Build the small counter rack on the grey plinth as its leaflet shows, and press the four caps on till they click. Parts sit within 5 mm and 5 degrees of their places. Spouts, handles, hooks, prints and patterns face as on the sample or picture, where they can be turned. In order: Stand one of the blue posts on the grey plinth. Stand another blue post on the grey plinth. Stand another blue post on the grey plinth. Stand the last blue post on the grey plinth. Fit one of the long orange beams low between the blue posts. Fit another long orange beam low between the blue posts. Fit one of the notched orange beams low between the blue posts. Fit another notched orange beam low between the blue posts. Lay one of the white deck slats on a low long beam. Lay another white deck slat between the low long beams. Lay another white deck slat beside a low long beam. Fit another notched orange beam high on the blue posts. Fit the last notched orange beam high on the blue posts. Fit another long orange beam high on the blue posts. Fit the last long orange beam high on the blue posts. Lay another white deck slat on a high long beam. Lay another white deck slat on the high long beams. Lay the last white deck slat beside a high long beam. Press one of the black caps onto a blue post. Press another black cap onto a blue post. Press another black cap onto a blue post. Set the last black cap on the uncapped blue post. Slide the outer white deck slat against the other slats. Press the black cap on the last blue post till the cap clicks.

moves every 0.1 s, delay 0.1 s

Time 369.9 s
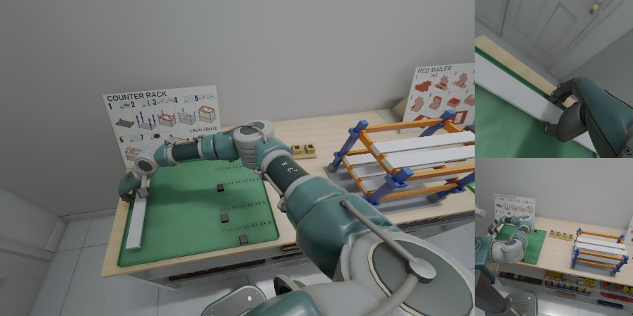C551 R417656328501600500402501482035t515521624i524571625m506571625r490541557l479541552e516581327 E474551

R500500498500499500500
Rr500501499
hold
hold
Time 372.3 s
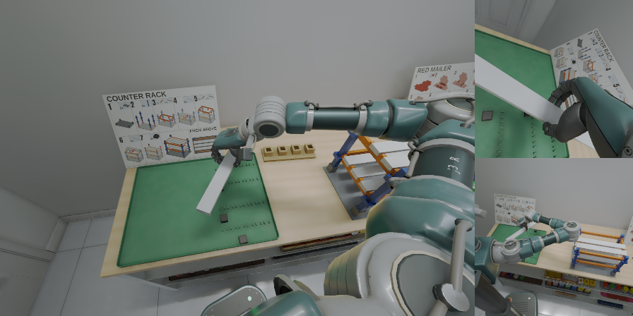C551 R503613340501600500408501540035t514521624i524570625m506571625r490543556l478542551e603553309 E474551

R555478506500511499500
R554478506500511499500
R554479506500511499500
R555478506500511500500
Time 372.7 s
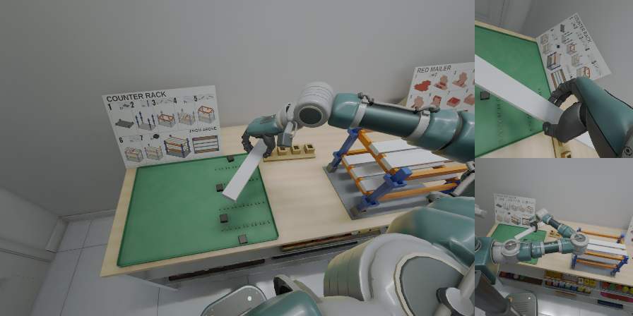C551 R523605342501600499414501552035t514521624i524570625m506571625r490543556l478542551e613553294 E474551

R555477506500511500500e517504456
R555478506500511499500e513506460
R554478506500511499500e510508464
R555478506500510499500
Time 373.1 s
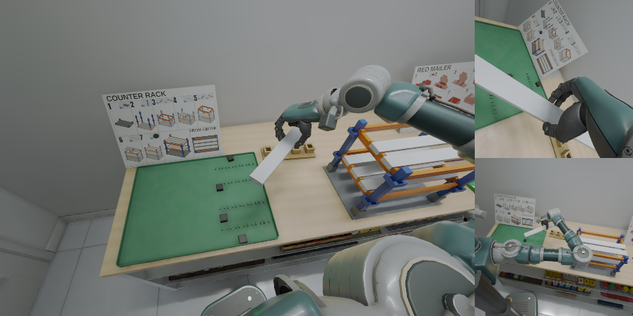C551 R548595346501600499425501566035t514521624i524570625m506571625r490543556l478542551e622555273 E474551

R555480506500511500500
R556482506500511500500
R557487506500511499500
R558493506499511499500e502505481
